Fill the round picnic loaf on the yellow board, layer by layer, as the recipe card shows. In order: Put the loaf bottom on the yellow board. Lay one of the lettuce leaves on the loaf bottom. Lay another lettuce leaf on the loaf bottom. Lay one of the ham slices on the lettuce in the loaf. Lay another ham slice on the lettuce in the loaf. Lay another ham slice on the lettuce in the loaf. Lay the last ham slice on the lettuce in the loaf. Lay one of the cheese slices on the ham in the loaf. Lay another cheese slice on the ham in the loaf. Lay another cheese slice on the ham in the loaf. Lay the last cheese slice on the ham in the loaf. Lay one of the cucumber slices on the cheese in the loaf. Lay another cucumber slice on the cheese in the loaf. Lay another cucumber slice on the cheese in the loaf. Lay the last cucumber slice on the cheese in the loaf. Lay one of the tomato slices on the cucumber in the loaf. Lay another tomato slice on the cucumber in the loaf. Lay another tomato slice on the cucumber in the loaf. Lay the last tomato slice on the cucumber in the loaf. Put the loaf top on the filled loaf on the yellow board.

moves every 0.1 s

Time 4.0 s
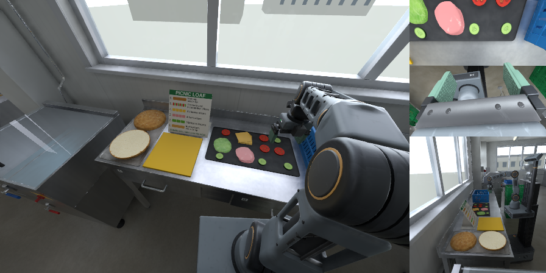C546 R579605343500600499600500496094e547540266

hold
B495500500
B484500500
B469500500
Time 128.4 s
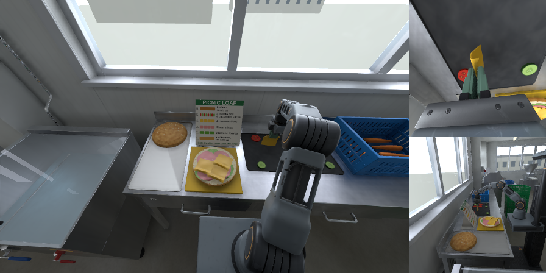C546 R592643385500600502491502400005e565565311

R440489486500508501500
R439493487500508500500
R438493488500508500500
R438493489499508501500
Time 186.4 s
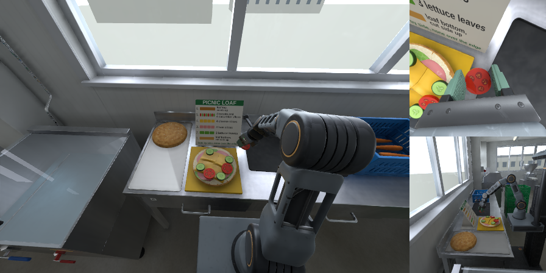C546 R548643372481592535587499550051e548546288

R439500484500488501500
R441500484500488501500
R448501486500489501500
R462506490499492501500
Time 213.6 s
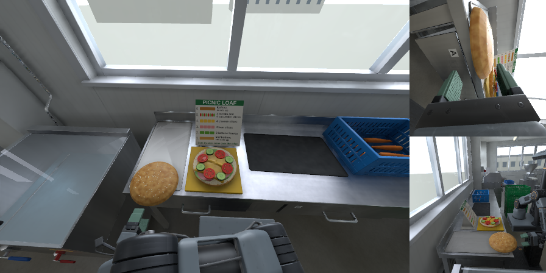C546 R437659289503520598501402520070e478575247

hold
hold
R500500507
R500501514
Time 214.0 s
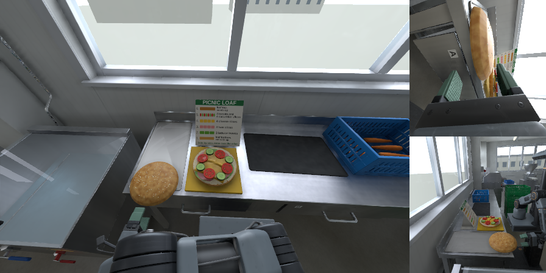C546 R437659291503519598501402519070e478576248

R501501517
R501501518
R500501518
R500501518
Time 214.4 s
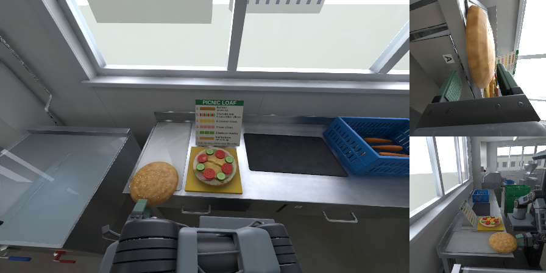C546 R437660299503519598501402519070e477576253

R501500518
R502500518
R501500516
R501500513
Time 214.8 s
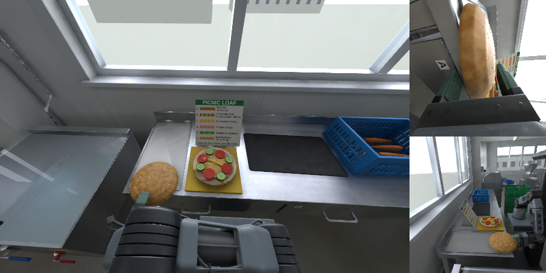C546 R438660307503519598501402519070e477576257

hold
R500500502
hold
R500500500500500500460
R501500500500500500460
R500499500500500500460
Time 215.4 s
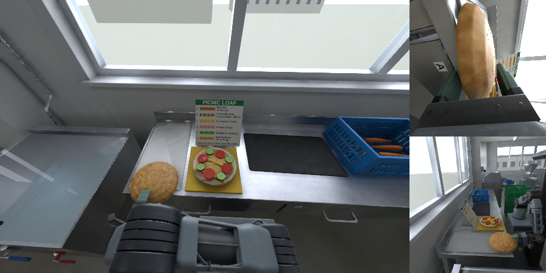C546 R438660308503519598501402519070e477576258

R500499500
R500500500500500500460
R500500500500500500460
R500500500
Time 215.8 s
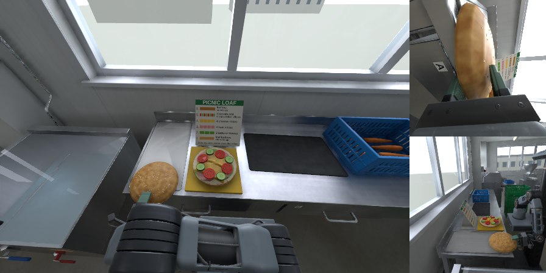C546 R438660308503519598501402519041e477576259

hold
hold
hold
hold
hold
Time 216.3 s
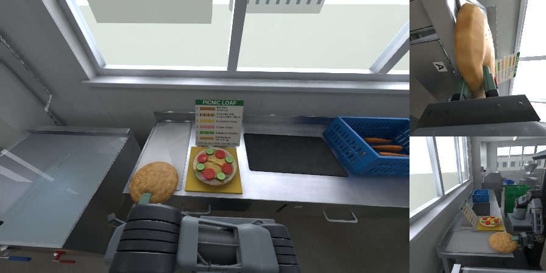C546 R438659308503519598501402519022e477576258

R500500500500500500495
hold
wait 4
R501495502496500500500
R501489503492500500500
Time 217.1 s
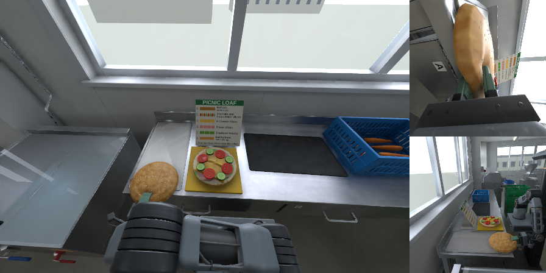C546 R438658308503523597501403523021e478574259

R501482505488500501500
R500476507485500501508
R501469510481501501500
R501464513477501501500
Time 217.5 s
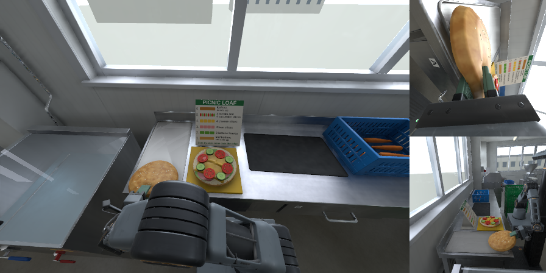C546 R438647312503547588502412547020e490561262

R501463518475500501500
R501463522474500501500
R502466526474500501500
R502468530473500501500
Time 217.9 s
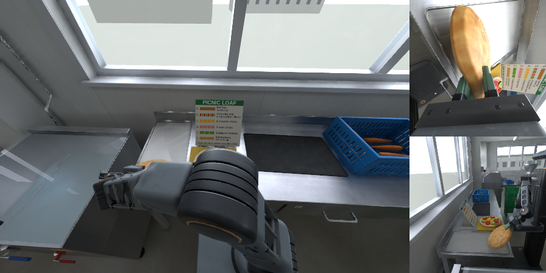C546 R438632322503578563504437578021e506550268

R502472532474500501500
R502475534474499501500
R502479535474499501500
R502481536475499501500
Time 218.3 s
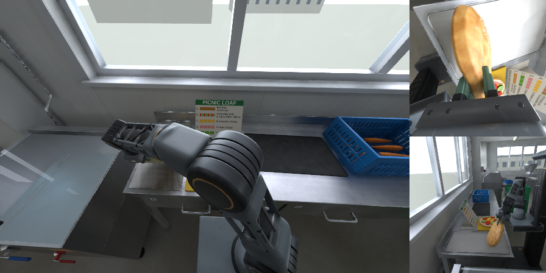C546 R439621337501596527504473596021e509551278

R501475530481499501500
R501467522487500501500
R501460514493500500500
R503458511497500500500
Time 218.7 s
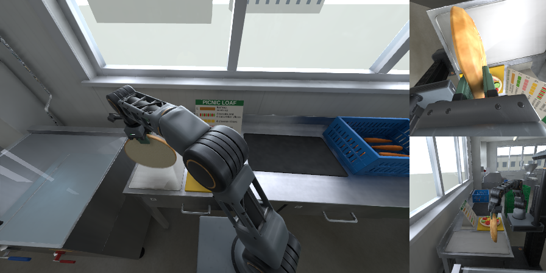C546 R439606346500600510504490599021e506556288

R512462510499502500500
R524469511499504500500
R536481512499506500500
R544494512500508500500
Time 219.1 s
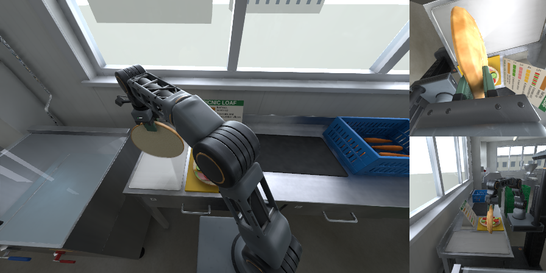C546 R451596351500600508511492599021e510554289

R548499511501508499500
R548499511500508499500
R547499511500508500500
R547499511500508500500
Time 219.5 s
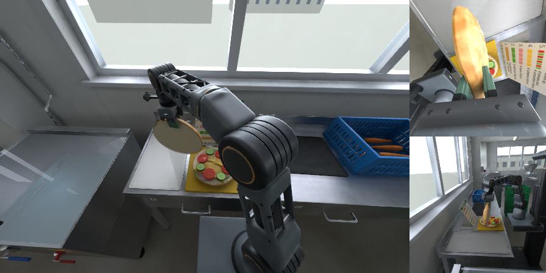C546 R472596356501600508523492597021e522548285

R547499510500508499500
R547499511500508499500
R547499511500508499500
R548499511500508500500
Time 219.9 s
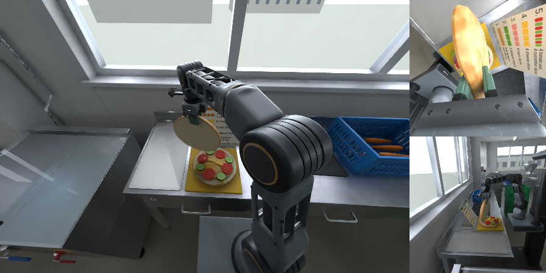C546 R490596361502600508533492594021e530545282

R548499511500508500500
R548499511501508499500
R547499511501508499500
R546499511500508499500
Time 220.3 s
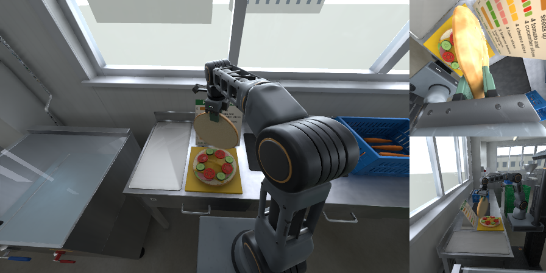C546 R514596366503600508546492588020e536544281

R543501510500508499500
R537506508501506499500
R522514503502504499500
R507521498504502498500
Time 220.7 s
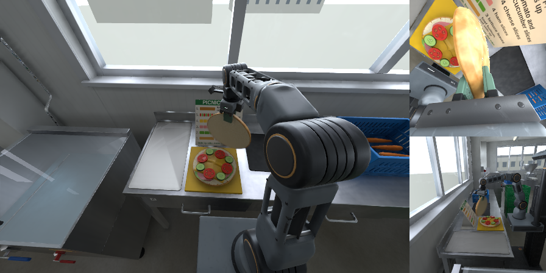C546 R527600369505599509553489584020e539544281

R493520487506501496500
R485514477508500495500
R482509471509500494500
R481509470510500493500
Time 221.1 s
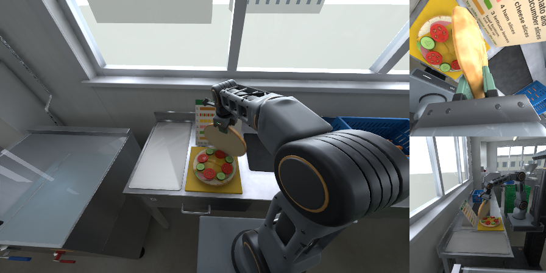C546 R521607359513597522552475582020e539541271

R481512471511500493500
R481514471512500493500
R483517473512500492500
R484519476512500492500
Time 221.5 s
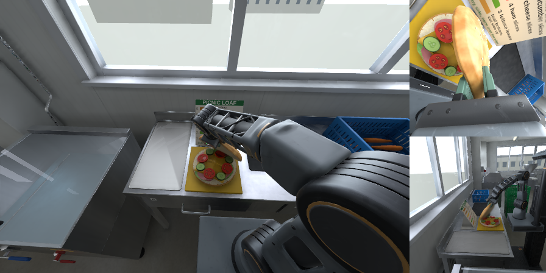C546 R513614347525589539547454575020e542540260

R485521479511500493500
R487522480511500493500
R489522482511500494500
R490522485510500494500
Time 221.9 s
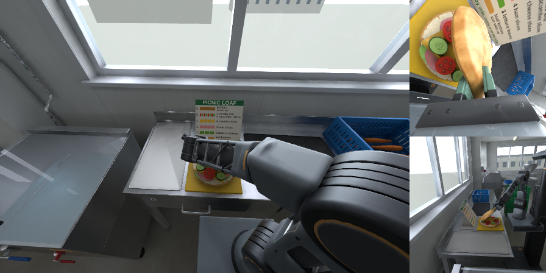C546 R508624338533577554541437565020e541540259

R492521488508500495500
R494520490507500496500
R495520491507500496500
R495520492507500496500
